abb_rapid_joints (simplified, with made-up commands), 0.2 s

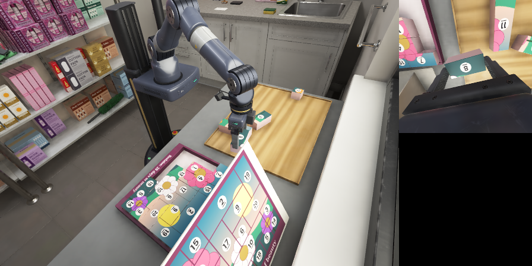R joints 25 60 45 0 74 146, 622 -257 114, 0 1 -100, -16 99 1, 86. Torso joints 556. Base. Camera 845 -746 653, -46 56 -69, 83 56 -10
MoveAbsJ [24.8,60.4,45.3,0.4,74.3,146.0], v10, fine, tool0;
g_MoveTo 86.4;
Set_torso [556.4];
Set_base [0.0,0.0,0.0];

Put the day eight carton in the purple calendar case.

MoveAbsJ [30.2,57.8,49.9,-0.2,72.5,143.3], v400, fine, tool0;
g_MoveTo 76.8;
Set_base [0.1,0.0,0.0];
